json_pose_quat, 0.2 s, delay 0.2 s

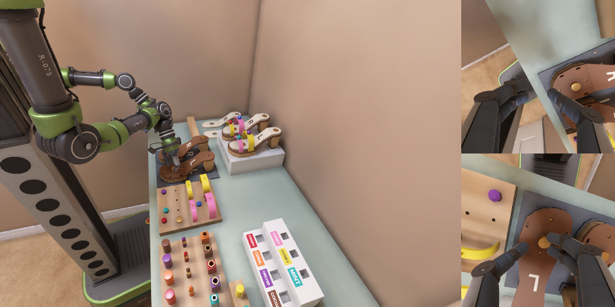R 318 -87 883, -1 4 -100, -18 98 4, 27, tips 0 -23 145, 12 21 146, -12 21 146. L 288 142 937, 0 0 -100, 75 -66 0, 27, tips 0 23 145, 12 -22 146, -12 -22 146. Base. Camera 188 -795 1539, 39 66 -64, 88 -47 5
{"right": {"position": [0.318, -0.087, 0.883], "rotation": [0.005, 0.090, -0.996, -0.020], "gripper": 0.027, "thumb": [0.000, -0.023, 0.145], "index": [0.012, 0.021, 0.146], "middle": [-0.012, 0.021, 0.146]}, "left": {"position": [0.288, 0.142, 0.937], "rotation": [0.002, 0.912, 0.410, 0.000], "gripper": 0.027, "thumb": [0.000, 0.023, 0.145], "index": [0.012, -0.022, 0.146], "middle": [-0.012, -0.022, 0.146]}, "base": [0.000, 0.000, 0.000]}

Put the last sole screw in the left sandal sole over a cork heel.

{"right": {"position": [0.296, -0.125, 0.885], "rotation": [-0.015, -0.262, -0.964, -0.041], "gripper": 0.033, "thumb": [0.000, -0.025, 0.145], "index": [0.012, 0.024, 0.146], "middle": [-0.012, 0.024, 0.146]}, "left": {"middle": [-0.012, -0.021, 0.146]}}
